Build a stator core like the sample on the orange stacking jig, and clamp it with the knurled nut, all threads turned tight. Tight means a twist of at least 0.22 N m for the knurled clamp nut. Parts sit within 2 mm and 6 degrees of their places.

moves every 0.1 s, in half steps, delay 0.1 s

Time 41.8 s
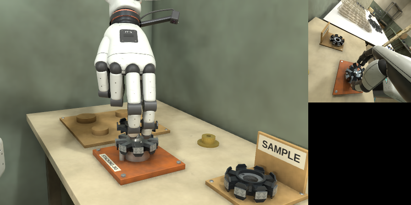C515 R493552403499600500510500401078t521515677i534614678m509614678r486560581l469559573e429429370

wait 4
R499500498
R499504498
R500512500500500503500
R501520502498500504500
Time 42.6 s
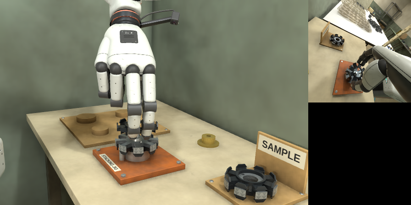C515 R493553403499600500510500400078t521515677i534614678m509614678r486560581l469559573e430430371

R502520499
R498516497t501508500
R496512495
R496508495
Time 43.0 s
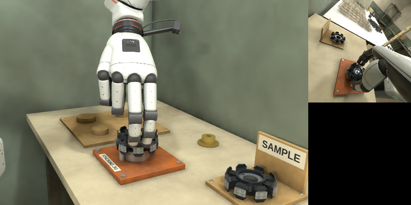C515 R493557404498600499510499400078t521515677i534614678m509614678r486560581l469559573e432431373

R498504497
R499502498
hold
hold
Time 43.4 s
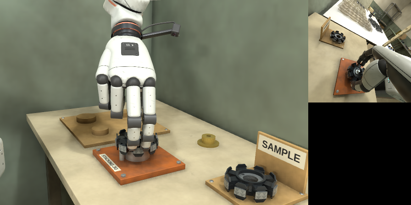C515 R493558403498600499510499400078t522515677i534614678m509614678r486560581l469559573e432431374

hold
Rt500504500i500498500m500498500
Rt500501500i500500501m500499500
Rt500499500i500501500m500501500
Rt500498500i500502500m500502500
Rt500498500i500503500m500503500
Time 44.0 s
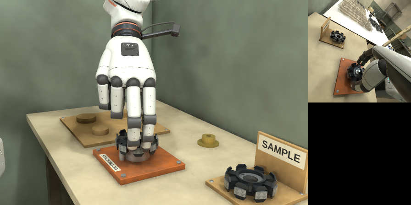C515 R493558403498600499510499400081t522513677i534615678m509615678r486560581l469559573e432431374

R500500497t500497500i500503500m500503500
Rt500494500i500506500m500507500r500498504l501498503
Rr500496505l500499505
Rt500499500i500504500r500498508l501497507
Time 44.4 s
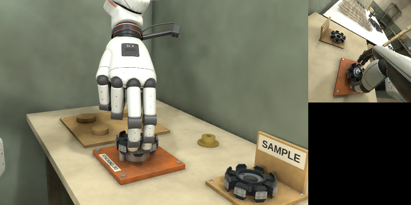C515 R493558403498600499510499400093t521508677i534622678m509622678r486557584l469558576e432432374

Rt500502500l500499504
R499496498r500501505l500500502
R499492498r500500503l500500502
R499480498r500500503
